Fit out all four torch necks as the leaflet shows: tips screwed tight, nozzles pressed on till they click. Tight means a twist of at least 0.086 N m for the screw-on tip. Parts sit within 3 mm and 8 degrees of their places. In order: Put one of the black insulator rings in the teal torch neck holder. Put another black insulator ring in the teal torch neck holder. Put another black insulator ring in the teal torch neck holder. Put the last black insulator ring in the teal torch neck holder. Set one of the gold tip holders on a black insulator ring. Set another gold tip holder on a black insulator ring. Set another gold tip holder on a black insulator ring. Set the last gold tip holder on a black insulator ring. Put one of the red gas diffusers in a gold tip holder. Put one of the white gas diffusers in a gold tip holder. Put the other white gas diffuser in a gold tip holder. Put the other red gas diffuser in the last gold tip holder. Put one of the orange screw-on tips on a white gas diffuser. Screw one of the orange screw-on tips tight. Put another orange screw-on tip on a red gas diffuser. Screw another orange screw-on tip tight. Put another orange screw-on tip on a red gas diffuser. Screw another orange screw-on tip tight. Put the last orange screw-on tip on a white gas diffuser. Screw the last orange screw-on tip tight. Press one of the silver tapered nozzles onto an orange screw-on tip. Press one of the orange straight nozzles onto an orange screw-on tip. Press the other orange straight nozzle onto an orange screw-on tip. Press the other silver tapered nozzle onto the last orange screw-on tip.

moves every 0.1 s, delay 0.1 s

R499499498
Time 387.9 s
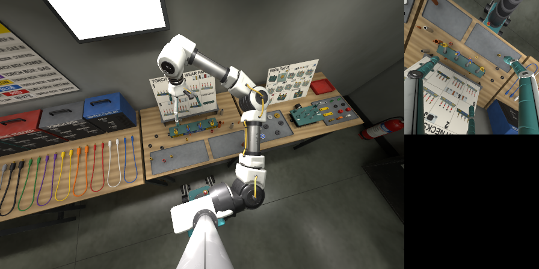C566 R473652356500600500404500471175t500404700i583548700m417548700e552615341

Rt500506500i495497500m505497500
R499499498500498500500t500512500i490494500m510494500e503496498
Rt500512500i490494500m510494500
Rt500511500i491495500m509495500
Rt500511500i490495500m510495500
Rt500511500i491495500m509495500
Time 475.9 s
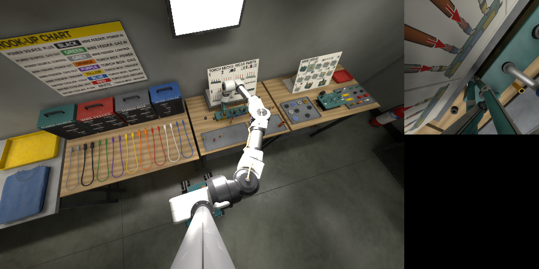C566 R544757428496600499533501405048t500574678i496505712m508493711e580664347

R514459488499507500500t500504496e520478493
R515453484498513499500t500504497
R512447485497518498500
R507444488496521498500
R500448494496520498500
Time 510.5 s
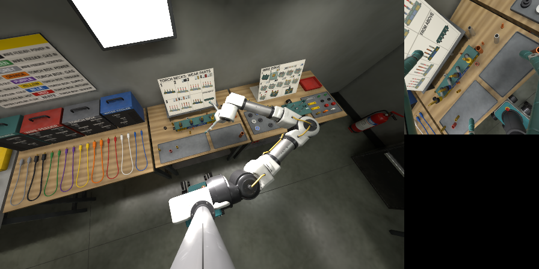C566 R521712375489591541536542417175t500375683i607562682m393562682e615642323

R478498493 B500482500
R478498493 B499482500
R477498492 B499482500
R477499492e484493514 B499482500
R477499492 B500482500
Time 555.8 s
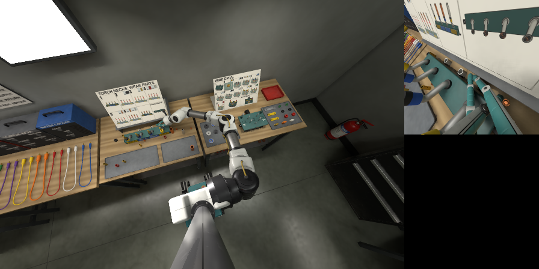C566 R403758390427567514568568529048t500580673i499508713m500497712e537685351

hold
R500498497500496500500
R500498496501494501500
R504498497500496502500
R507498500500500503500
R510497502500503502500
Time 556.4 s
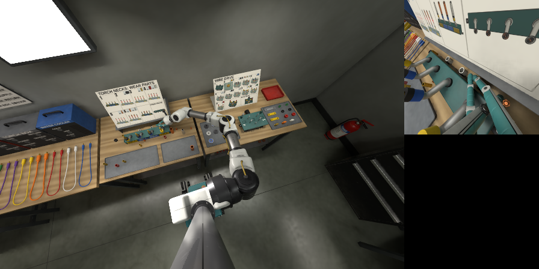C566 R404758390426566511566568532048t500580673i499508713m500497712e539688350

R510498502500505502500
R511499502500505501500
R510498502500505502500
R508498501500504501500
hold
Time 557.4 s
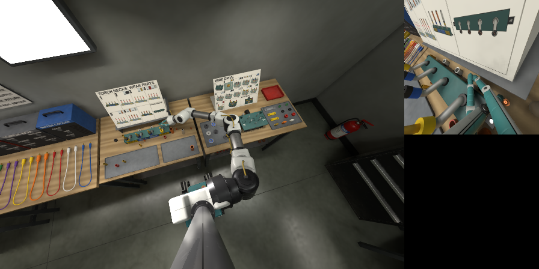C566 R409757392425564518566570526048t500579673i498508713m500497712e544686351

R503498502503506501500
R507498501501505501500
R510499500500505501500
R511499500500505501500
R511499500501505501500
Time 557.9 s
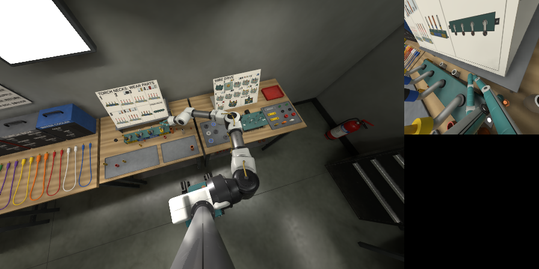C566 R412757394426562525567571522048t500579673i498508713m500497712e546680352

R511499499501504500500e506487504
R508499498
R504498499500502499500
hold
R500498498
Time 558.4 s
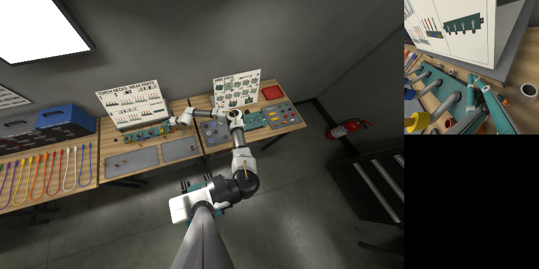C566 R415757394427562528568571520048t500579673i498508713m500497712e548676353

hold
hold
hold
hold
R499494496
R498488494
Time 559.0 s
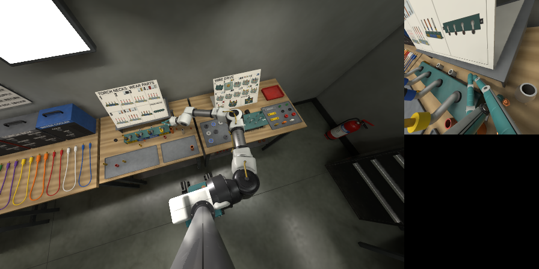C566 R415757394427562528568571520048t500579673i498508713m500497712e548676353

R497480491
R497476489500500501500
R499478488498499503500
R502483489496498506500
R505491490494497509500
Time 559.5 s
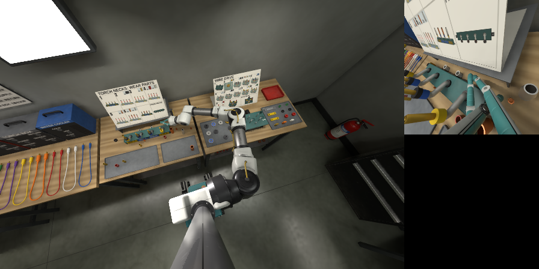C566 R415748390424560526564574519048t500580673i498508713m500497712e551673354

R507498491493497511500
R507502493493497511500
R508505495495497510500
R506505496496498508500
R504505497498499506500
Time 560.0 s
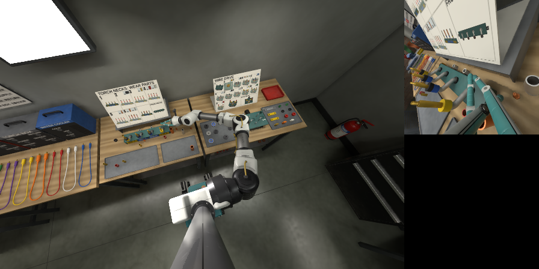C566 R417749388416552518554583515048t500580673i498508713m500497712e560689348

R501502498499499504500
hold
R499500498500500501500
R499499498
hold
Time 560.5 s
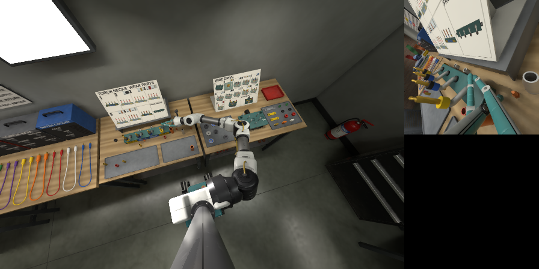C566 R417750388414549517551585514048t500580673i498508713m500497712e561694345

hold
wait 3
R498496498501500498500
R497492497501501496500e496473512
R494488496502502492500
R493486495503503489500
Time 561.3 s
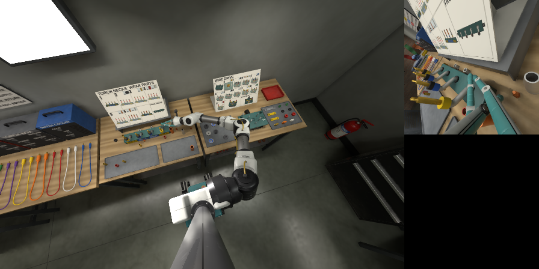C566 R416748387417553519555582514048t500580673i498508713m500497712e559687348

R491486494504503486500e467416526
R491487495505504483500e463428518
R490487496505505482500e463446510
R488488496505506483500e464463505
R488492498505505485500
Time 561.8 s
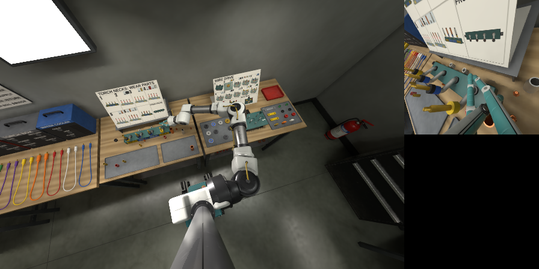C566 R413744387432568527573567516048t500580673i498508713m500497712e545660356

R489497499504504487500
R493503502503502491500
R497506503
R499506503
hold
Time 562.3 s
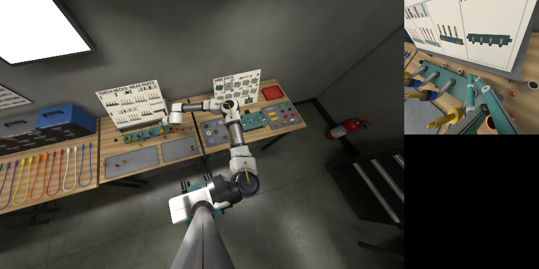C566 R412746388439573531579559516048t500580673i498508713m500497712e537656356

hold
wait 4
R500504501
R500510504
R501516508
R501518509
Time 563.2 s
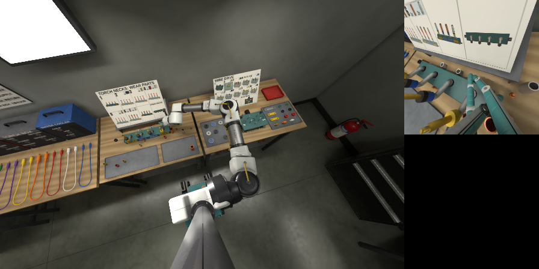C566 R412749389439573531579559516048t500580673i498508713m500497712e536658356

R501518510
R500518510
R500518510
R501517509
R501514506
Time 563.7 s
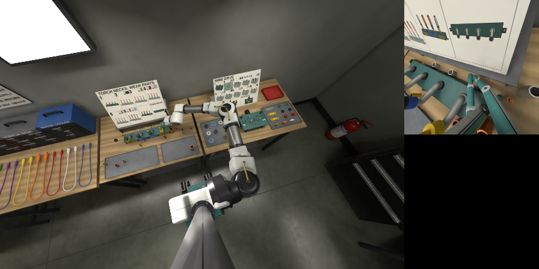C566 R412757394439573531579559516048t500580673i498508713m500497712e535664355

R501509504
R500505501
hold
hold
hold
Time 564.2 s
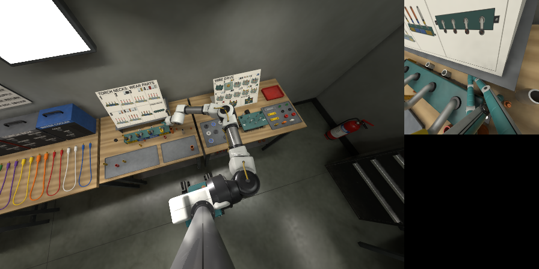C566 R413760396439573531579559516048t500580673i498508713m500497712e534667355

R500499499
R502500499500501500500
R506500500499502500500
R509499500499503501500e507498501
R511498500498503501500e510497501
R511498500498503501500
R511498500497503501500
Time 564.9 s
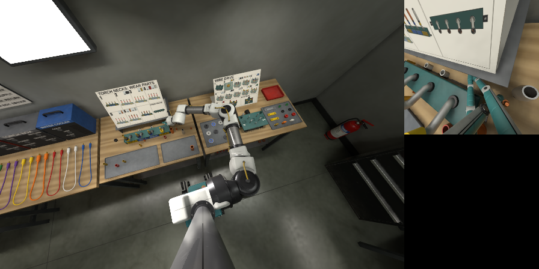C566 R416760397439573532579560512048t500580673i498508713m500497712e537665355

R510499500497503501500
R508499500498503501500
R505499499499502500500
hold
R500499498
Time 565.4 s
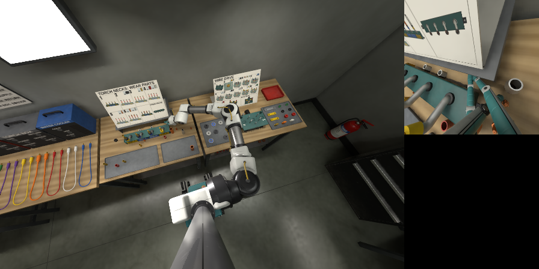C566 R419760397440573532579561508048t500579673i498508713m500496712e540665356

hold
Rm500503501
Rm500504501
Rm501503500
R500499499499502500500m501502500
R500498499498505501500
R502498499497506501500
R505498498498504500500
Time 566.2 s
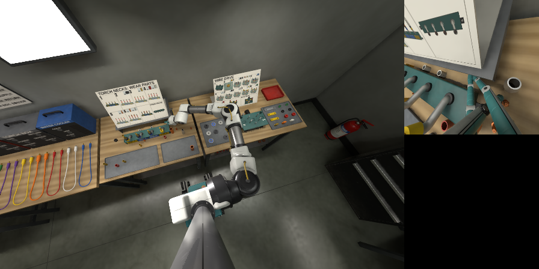C566 R420760397441574532579562504048t500579673i498508713m500497712e540665356

R509499498
R510499498500501498500
R511500499
R510500499500500498500
R509500499
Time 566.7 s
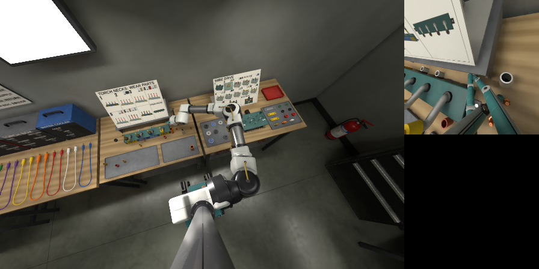C566 R423760397442575533579561501048t500579673i498508713m500497712e543664356

hold
R503499498
hold
hold
hold
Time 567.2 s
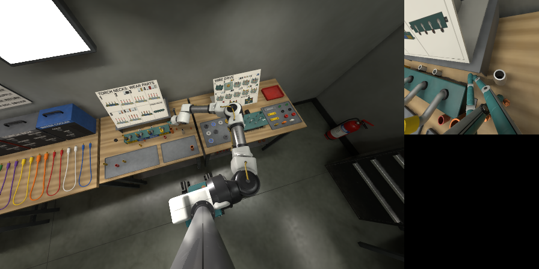C566 R426760397443575533580560501048t500579673i498508713m500497712e544664356

hold
R499499498500501499500
R500499497499501499500
R502499497
R506499497500500498500
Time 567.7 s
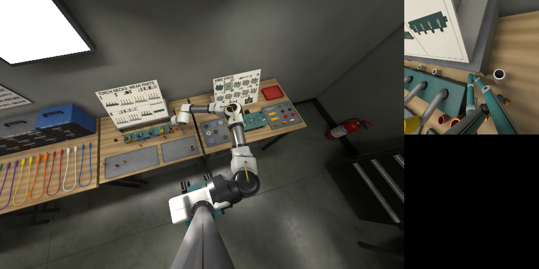C566 R426761397444576533580559500048t500579673i498508713m500497712e544664356

R509500498501500498500
R510500498
R510500497501500498500
R510500498501499498500
R507500498
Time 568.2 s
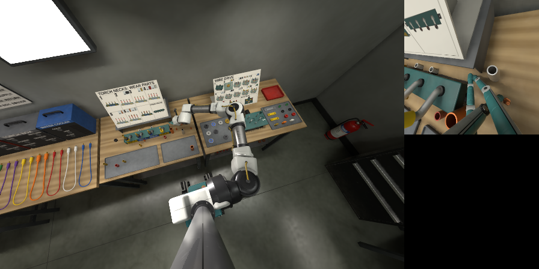C566 R430761397446577533582557501048t500579673i498508713m500497712e546662356

R504500498
hold
hold
hold
R503499498501500499500
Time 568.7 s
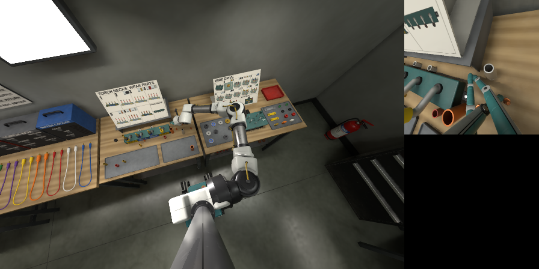C566 R431761396446577533582557502048t500579673i498508713m500497712e547662356

R507500498e504496500
R510500498
R511499498500499499500
R511500498
R510500497500499499500
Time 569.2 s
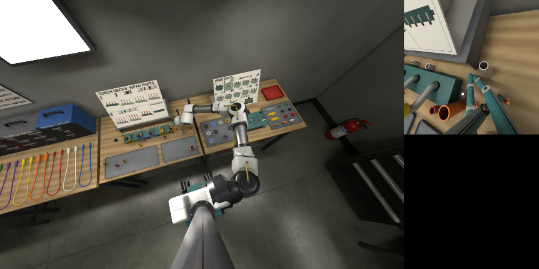C566 R435762396447578533583556503048t500579673i498508713m500497712e549661356

R507499497
hold
hold
R500499499
hold
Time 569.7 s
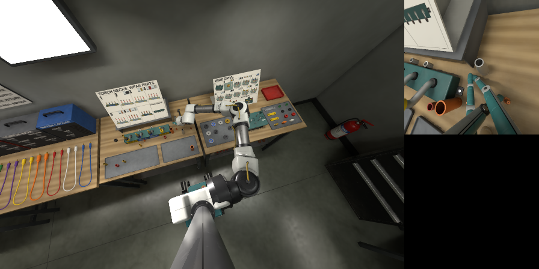C566 R437762396447578533583555503048t500579673i498508713m500497712e551661356

hold
R497493497
R494485494
R488471491501499500500
R483461487501498500500
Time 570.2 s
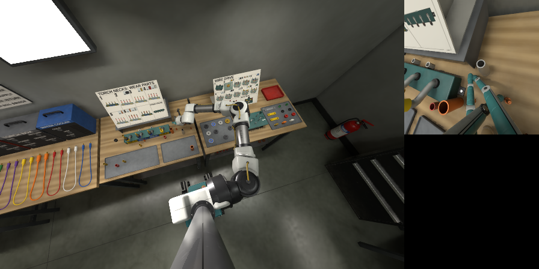C566 R435756394447578533583555504048t500580673i498508713m500497712e551659356

R472455484500496501500
R462455482500494502500e485482501
R451462481500491504500e477488501
R444469481501490505500
R439479482501488506500
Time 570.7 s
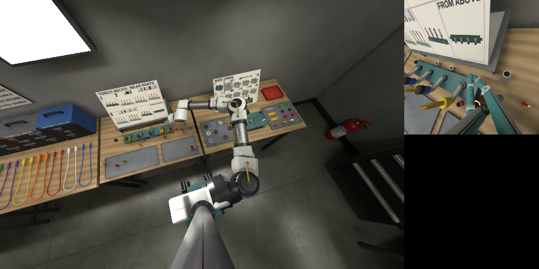C566 R419742388441576528581558511048t500580673i498508713m500497712e543652357

R437485483501488507500
R436492484501488507500
R436496484502488508500
R435500484502489508500
R436504485503489508500
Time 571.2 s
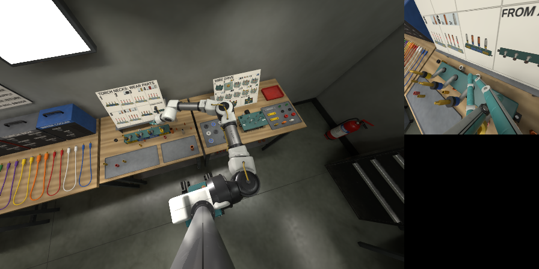C566 R392737382430569518571565526048t500580673i498508713m500497712e527662355

R440507487503491507500
R446509489502493506500
R457510491502495504500
R468511493501497503500
R481511497
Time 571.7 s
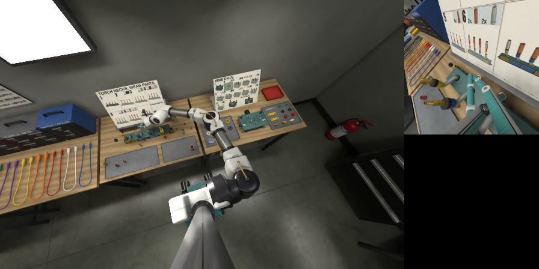C566 R370742377424564512563569534048t500580673i498508713m500497712e511676348

R490512499
hold
R499504499
hold
hold
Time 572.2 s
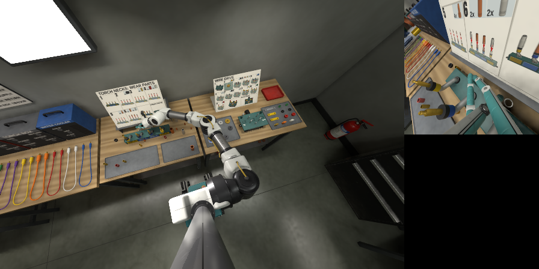C566 R368744378423563512563570535048t500580673i498508713m500497712e508680346

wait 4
R499504499
R499509500
R498515501
R498517501
R498518502501500500500
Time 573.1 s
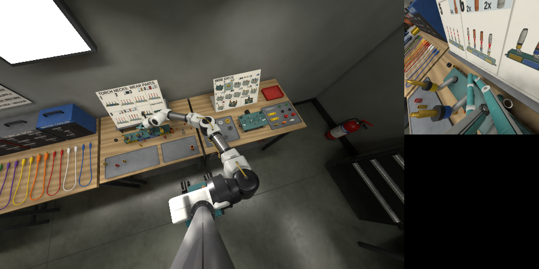C566 R368749379423563512563570535048t500580673i498508713m500497712e507683344

R498518502
R498517502
R498515501
R499512501
R499508501
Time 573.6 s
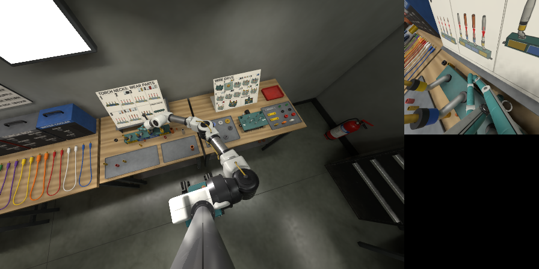C566 R367756380423563512563569535048t500580673i498508713m500497712e505689341

hold
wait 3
R500499498
R501500498
R504500498499501500500
R507500499498502499500
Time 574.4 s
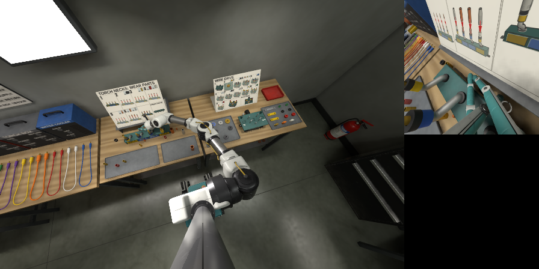C566 R367757380423563512563569535048t500580673i498508713m500497712e505690341

R510499501497504498500
R510499502498505497500
R507501502499505494500
R504503502500505492500
R501504501501506490500
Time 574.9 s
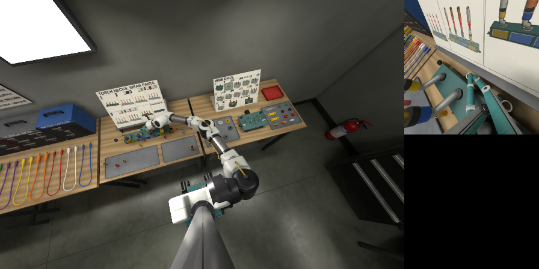C566 R371758381427566515567568529048t500579673i498508713m500497712e505685343

R501504502501506490500
R502504503502506490500
R504504504502506491500
R508502504
R512501503
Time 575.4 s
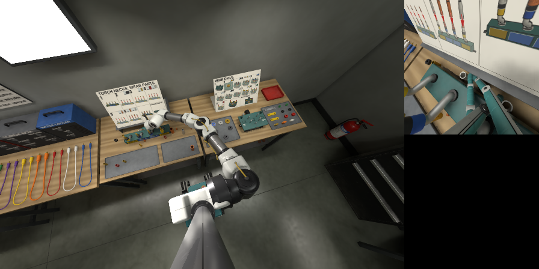C566 R373761384438575522578557524048t500579673i498508713m500496712e499677343

R516500503m500503500
R517499503
R516499503m499504500
R515499503m498505501
R515499502m498506501e511496508
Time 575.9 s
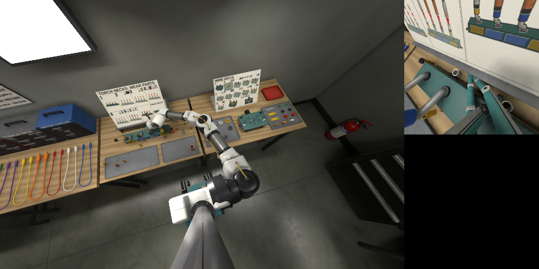C566 R379761386439576523579556524049t500579673i498508713m502495711e505676346

R514499502
R512499501m497507502
R509499501
hold
R502499499m497506501
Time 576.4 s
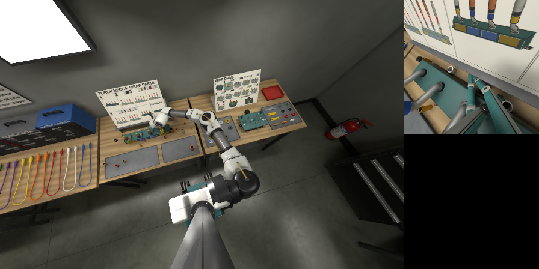C566 R384761387439576523579556524048t500579673i497509713m500498713e509673348

Rm497507501
Rm498507501
R500499498500500499500m497507501
hold
hold
R500500498500500500500
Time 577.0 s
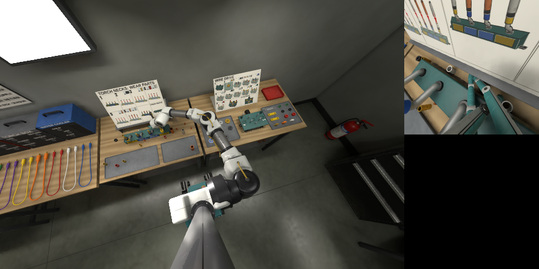C566 R385760387440577522580556524049t500579673i498509713m501498712e509673348

Rm496508502
hold
R502500499m496508502
R505499500m496508501
R509499501500499500500m495508501
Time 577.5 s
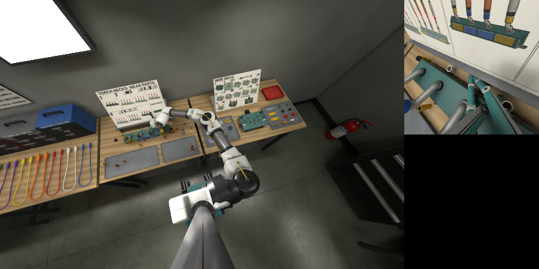C566 R385761387440576522579556524048t500579673i497510713m501498713e510673348

R513499502m495508501
R515499502500499501500
R517499502
R517499502
R517500502501501500500
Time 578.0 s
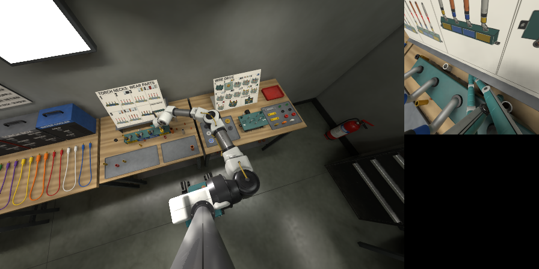C566 R392760389439576522579557524049t500579673i498510713m501498712e516673351

R517500503
R517500503
R517500503
R517500503m494509502
R516500502
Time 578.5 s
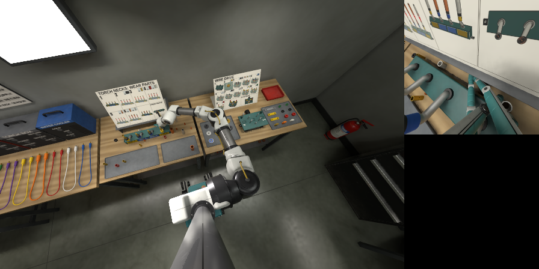C566 R398760391439576523579556524048t500579673i498510713m501498712e523671353

R516500503500501500500
R514500502500502500500
R511500502
R507499501500502500500m494509503
hold
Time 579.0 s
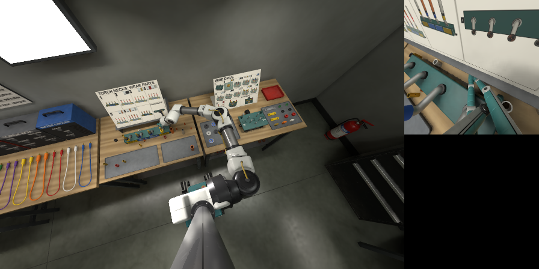C566 R404760392439576524580556522048t500579673i497510713m499499713e527670354

R501499499m495509502
Rm497505501
Rm500501500
Rm502499499
R499498498m500501500
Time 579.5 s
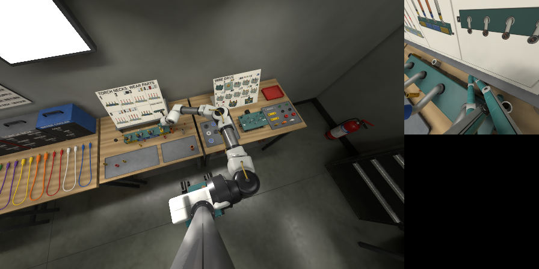C566 R404760392440576524580556522049t500579673i498509713m498498713e527670354

R498493497
R496487495m500503500
R494481493m503501499
R493477491m502501499
R495475488499500500500
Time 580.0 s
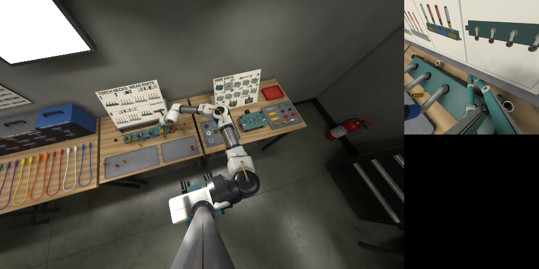C566 R403756391440576524580556522048t500580673i498508713m499496712e527666354

R498473486498500501500
R504468485495501503500
R510461487493501504500
R518460494491501505500
R524465501490501506500
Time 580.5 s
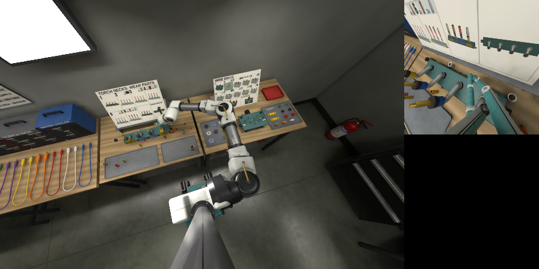C566 R406740386436575519577562516048t500580673i498508713m500496712e534659356

R526486507490501506500
R523507509491501506500
R516524508492501505500
R509532505493501504500
R504529502495500503500
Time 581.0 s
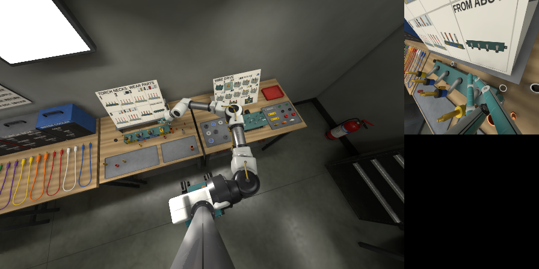C566 R413745389431572511572569506048t500580673i498508713m500496712e545670355

R501522500497500502500
R500511499
R500505498
hold
hold
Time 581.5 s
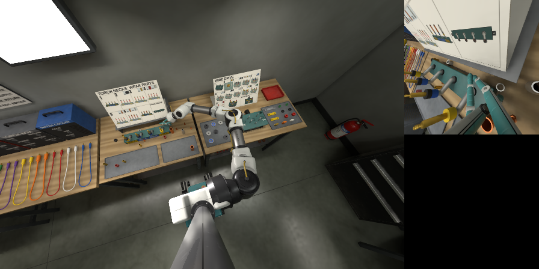C566 R413750389430571509571570505048t500580673i498508713m500496712e545676353

hold
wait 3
R499493496501499499500
R499488493502497498500
R495480491504494497500e496482504
R491478491506491496500e490482504
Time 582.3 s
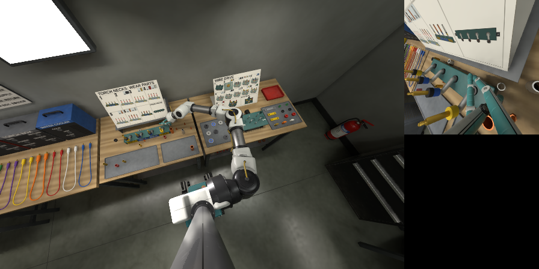C566 R413746387431572508573568510048t500580673i498508713m500496712e545673354

R482479496508489496500
R477486501508489495500
R476496505507490496500
R479504507505492497500
R487510504504495498500
